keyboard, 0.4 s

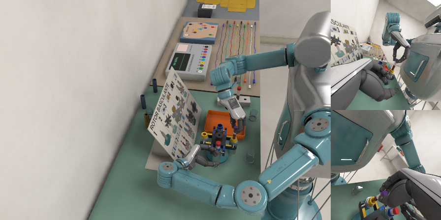R 237 830 771, 4 100 -5, 39 -6 -92, 7, tips 15 35 124, 24 56 125, 6 58 125. L 144 871 654, 90 42 3, -1 9 -100, 26, tips 14 -27 124, 24 -67 126, 6 -68 126. Base. Camera 1020, -4 68 73, 100 6 0

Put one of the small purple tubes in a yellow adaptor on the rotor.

R> f30 x7
